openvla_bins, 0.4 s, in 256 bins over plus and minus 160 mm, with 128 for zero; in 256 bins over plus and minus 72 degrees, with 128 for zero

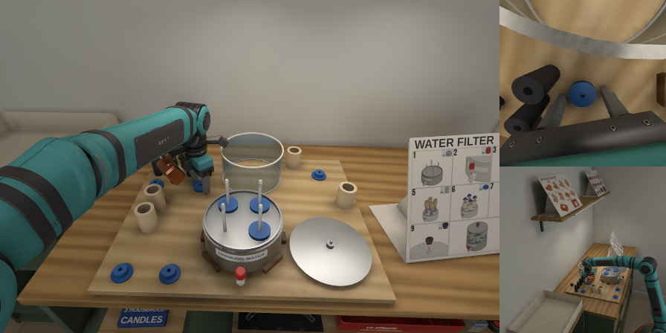R -154 54 816, -1 80 61, 62 48 -62, 64. Camera 573, 1 -79 -61

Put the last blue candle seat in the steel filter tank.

128 128 128 128 128 128 97
